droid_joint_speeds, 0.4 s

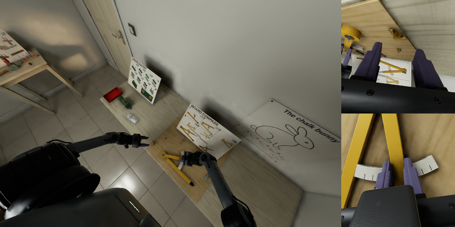R joints 33 8 -78 49 -49 -14 -7, 332 20 34, -19 38 -91, 89 45 0, 21. L joints -29 44 -18 82 -22 12 19, 259 324 71, 49 -51 -70, 63 77 -11, 51. Torso joints 677. Base. Camera 210 39 1010, 36 28 -89, 61 -79 0

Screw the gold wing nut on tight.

[0.00, 0.00, 0.00, 0.00, 0.00, 0.00, 0.00, 0.98, 0.09, -0.08, -0.08, -0.06, 0.04, -0.06, -0.10, 0.45, 0.000, 0.000, 0.000, 0.000]
